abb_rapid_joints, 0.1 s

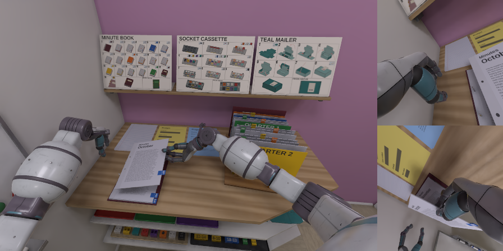R joints 37 43 -29 89 88 -59 129, 755 -215 138, 47 88 -2, -2 -1 -100, 0, tips 21 50 153, 34 67 154, 8 68 154. L joints 60 14 -37 72 25 -69 19, 896 64 157, 6 -2 -100, -98 20 -6, 52, tips 21 -22 153, 30 -94 154, 6 -95 154. Torso joints 556. Base. Head -26 34. Camera 125 -39 735, 75 -36 -56, -44 -90 0
T_ROB_R: MoveAbsJ [37.3,42.9,-29.2,88.6,87.6,-58.5,129.0], vmax, fine, tool0;
T_ROB_R: g_MoveTo 0.0;
T_ROB_R: Set_thumb [20.7,49.5,152.9];
T_ROB_R: Set_index [33.9,66.6,153.8];
T_ROB_R: Set_middle [8.3,67.9,153.6];
T_ROB_L: MoveAbsJ [59.6,14.2,-36.8,72.2,25.1,-68.9,19.3], vmax, fine, tool0;
T_ROB_L: g_MoveTo 51.7;
T_ROB_L: Set_thumb [21.4,-22.1,153.2];
T_ROB_L: Set_index [29.7,-94.0,154.3];
T_ROB_L: Set_middle [5.5,-94.5,154.1];
Set_torso [555.8];
Set_base [0.0,0.0,0.0];
Set_head [-25.9,33.9];

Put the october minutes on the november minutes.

T_ROB_R: MoveAbsJ [34.2,41.0,-27.3,87.5,90.2,-55.2,128.4], vmax, fine, tool0;
T_ROB_R: Set_thumb [24.2,76.4,141.3];
T_ROB_R: Set_index [31.6,56.7,149.8];
T_ROB_R: Set_middle [7.4,55.2,147.1];
T_ROB_L: MoveAbsJ [59.5,14.2,-36.8,72.1,25.1,-68.9,19.3], vmax, fine, tool0;
T_ROB_L: g_MoveTo 52.0;
T_ROB_L: Set_thumb [21.2,-22.1,153.1];
T_ROB_L: Set_index [29.6,-94.0,154.3];
T_ROB_L: Set_middle [5.8,-94.1,154.5];
